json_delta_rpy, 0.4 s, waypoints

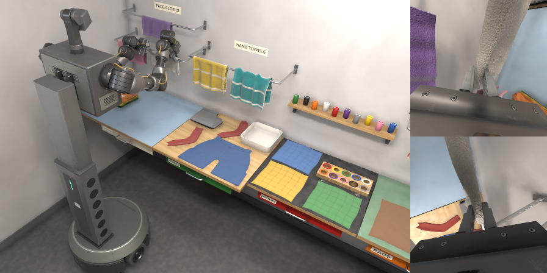R 723 -85 1245, 46 7 -88, 89 -4 46, 18. L 729 133 1241, 82 -10 -56, -56 2 -83, 18. Base. Camera -884 -1322 2112, 68 42 -60, 54 -84 3

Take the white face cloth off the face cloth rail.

{"right": {"position": {"x": -4.8, "y": -0.5, "z": 11.3}, "rotation": {"roll": -0.2, "pitch": -0.4, "yaw": 0.0}, "grip": 0.15}, "left": {"position": {"x": -8.5, "y": 1.5, "z": 6.5}, "rotation": {"roll": 0.0, "pitch": -0.2, "yaw": 0.0}, "grip": 0.14}, "base": {"forward": -0.1, "left": 0.0, "turn_left": 0.0}}
